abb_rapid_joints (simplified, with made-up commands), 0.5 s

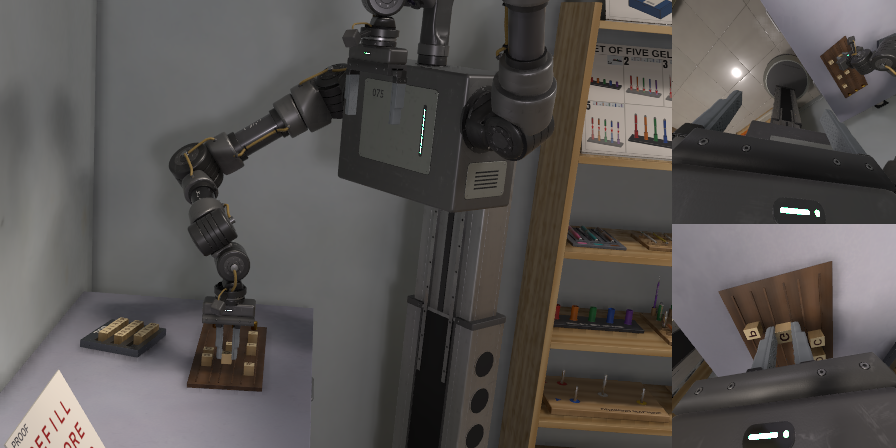R joints 53 31 -96 100 -68 -35 100, 378 -205 808, 0 0 -100, 80 -60 0, 21. L joints 153 20 -100 130 -54 51 -147, 299 105 1378, 0 0 -100, 0 -100 0, 110. Torso joints 888. Camera 1383 1297 1562, -63 -74 -24, -77 63 8
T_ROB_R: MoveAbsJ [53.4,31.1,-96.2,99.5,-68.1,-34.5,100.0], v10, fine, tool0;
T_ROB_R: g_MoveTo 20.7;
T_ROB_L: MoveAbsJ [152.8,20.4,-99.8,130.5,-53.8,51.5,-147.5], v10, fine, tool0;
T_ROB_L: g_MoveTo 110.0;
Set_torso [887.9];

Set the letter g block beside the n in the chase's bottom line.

T_ROB_R: MoveAbsJ [58.3,41.3,-93.3,95.4,-66.5,-22.9,90.7], v200, fine, tool0;
T_ROB_R: g_MoveTo 0.0;
T_ROB_L: MoveAbsJ [152.9,20.5,-99.7,130.5,-53.8,51.6,-147.5], v10, fine, tool0;
